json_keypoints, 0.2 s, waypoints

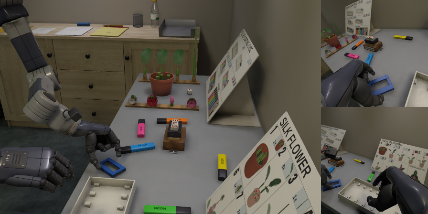R 436 -270 142, 22 50 -84, 95 8 29, 18, tips 15 24 124, 15 70 126, 7 44 74, -10 40 66, -22 39 60. L 470 -44 32, 35 -18 -92, -57 -82 -5, 37, tips 15 -11 124, 15 -83 126, 6 -43 74, -10 -40 66, -21 -39 59. Base. Camera 716 -769 558, -12 89 -43, 99 13 0
{"right": {"points": [409.9, -329.8, 242.3, 418.1, -271.5, 136.0, 454.0, -268.7, 147.0], "thumb": [15.3, 24.0, 124.3], "index": [15.3, 69.7, 125.8], "middle": [6.6, 43.6, 73.7], "ring": [-9.8, 40.2, 66.1], "little": [-21.5, 39.1, 59.5]}, "left": {"points": [428.2, -22.5, 142.7, 453.6, -67.9, 30.8, 486.0, -20.7, 33.7], "thumb": [14.8, -11.0, 124.2], "index": [15.2, -83.4, 125.6], "middle": [5.9, -43.3, 73.6], "ring": [-10.2, -40.2, 65.7], "little": [-21.2, -38.8, 59.4]}, "base": [0.0, 0.0, 0.000]}

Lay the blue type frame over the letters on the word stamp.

{"right": {"points": [409.8, -329.8, 242.3, 418.0, -271.7, 136.0, 454.0, -268.8, 147.0], "thumb": [15.2, 24.1, 124.3], "index": [14.5, 69.5, 125.7], "middle": [6.6, 43.7, 73.9], "ring": [-9.9, 40.1, 65.8], "little": [-21.2, 39.4, 59.1]}, "left": {"points": [434.1, -23.4, 130.3, 462.0, -65.2, 18.6, 489.4, -25.4, 21.1], "thumb": [15.2, -15.3, 124.2], "index": [15.7, -78.5, 125.6], "middle": [5.8, -43.3, 73.4], "ring": [-9.7, -40.2, 65.2], "little": [-21.1, -38.8, 59.1]}, "base": [0.2, 0.0, 0.000]}
